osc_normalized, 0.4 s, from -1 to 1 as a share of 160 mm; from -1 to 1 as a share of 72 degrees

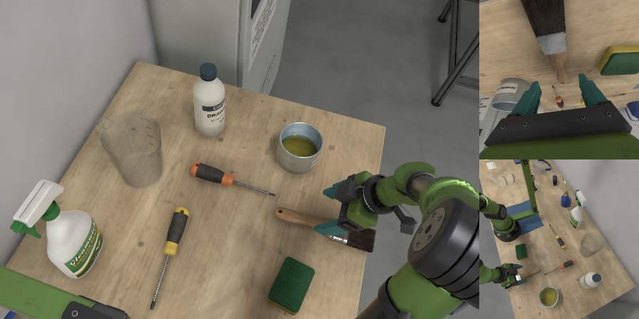R 340 8 979, 4 47 -88, -100 1 -4, 74. Camera -60 102 1732, 52 13 -85, 30 -95 4

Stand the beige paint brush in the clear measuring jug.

[-0.009, -0.302, 0.003, 0.003, 0.024, 0.006, -0.58]
